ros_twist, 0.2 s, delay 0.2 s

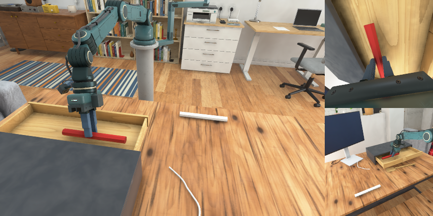R 536 -526 858, 38 -18 -90, -65 64 -41, 21. Camera 977 -593 1244, -64 49 -59, 59 80 3

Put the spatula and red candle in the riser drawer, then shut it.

twist: {linear: {x: 0.002, y: 0.000, z: -0.027}, angular: {x: 0.00, y: 0.00, z: 0.00}}
gripper: {position: 0.000}
